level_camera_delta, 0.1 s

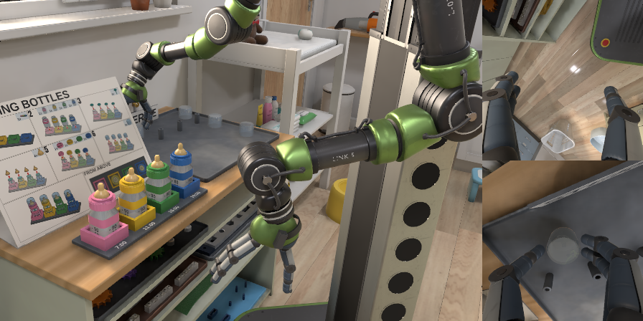R -325 550 1455, 0 100 0, 73 0 68, 55, tips 0 -36 146, 12 36 147, -12 36 147. L 50 569 712, -30 95 -5, 94 30 16, 126, tips 0 75 145, 12 -74 147, -12 -74 147. Base. Camera 592, 2 41 91, 100 -5 0

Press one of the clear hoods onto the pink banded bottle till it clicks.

R500507501500500500492t500505500i500495500m500495500 L500500500 B500500500
